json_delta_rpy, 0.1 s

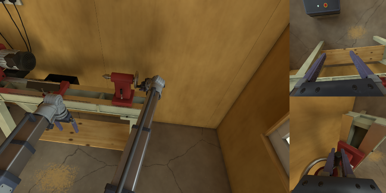R 966 -192 967, 55 42 -72, -80 0 -61, 18. L 623 171 901, 0 0 -100, 0 100 0, 80. Camera 190 -264 1678, 70 4 -71, 11 -99 5

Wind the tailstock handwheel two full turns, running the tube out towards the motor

{"right": {"position": {"x": -8.4, "y": 0.2, "z": 7.7}, "rotation": {"roll": -0.1, "pitch": -2.9, "yaw": 0.0}, "grip": 0.18}, "left": {"position": {"x": -0.1, "y": 0.0, "z": 0.0}}}
